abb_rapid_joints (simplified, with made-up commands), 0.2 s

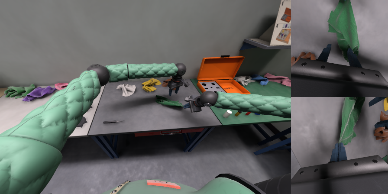R joints 85 81 -109 134 51 -49 -26, 590 -356 871, 46 21 -86, 88 0 47, 2. L joints 83 0 -93 83 84 -86 -76, 711 -289 908, -1 0 -100, -36 93 0, 52. Torso joints 678. Base. Head -5 44. Camera 144 -15 1440, 71 -6 -70, -9 -100 0
T_ROB_R: MoveAbsJ [85.1,80.7,-108.6,134.3,51.4,-49.5,-26.5], v10, fine, tool0;
T_ROB_R: g_MoveTo 1.6;
T_ROB_L: MoveAbsJ [83.3,0.1,-93.2,82.9,83.6,-85.6,-76.0], v10, fine, tool0;
T_ROB_L: g_MoveTo 52.0;
Set_torso [678.0];
Set_base [0.0,0.0,0.0];
Set_head [-5.0,43.9];

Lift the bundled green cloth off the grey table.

T_ROB_R: MoveAbsJ [85.1,80.7,-108.6,134.3,51.4,-49.5,-26.4], v10, fine, tool0;
T_ROB_R: g_MoveTo 0.0;
T_ROB_L: MoveAbsJ [82.9,-1.9,-93.7,80.7,83.1,-85.1,-84.8], v100, fine, tool0;
T_ROB_L: g_MoveTo 49.5;
